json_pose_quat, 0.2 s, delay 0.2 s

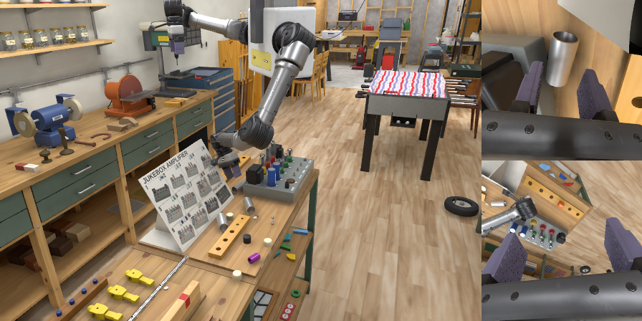R 415 -170 627, 0 0 -100, 0 -100 0, 94. L 257 71 89, -20 37 -91, 44 -79 -42, 43. Base. Camera 735 1448 808, -32 -86 -41, -93 36 -2
{"right": {"position": [0.415, -0.170, 0.627], "rotation": [0.000, -1.000, 0.000, 0.000], "gripper": 0.094}, "left": {"position": [0.257, 0.071, 0.089], "rotation": [0.210, -0.946, -0.242, 0.052], "gripper": 0.043}, "base": [0.000, 0.000, 0.000]}

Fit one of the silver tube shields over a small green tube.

{"left": {"position": [0.265, 0.090, 0.062]}}
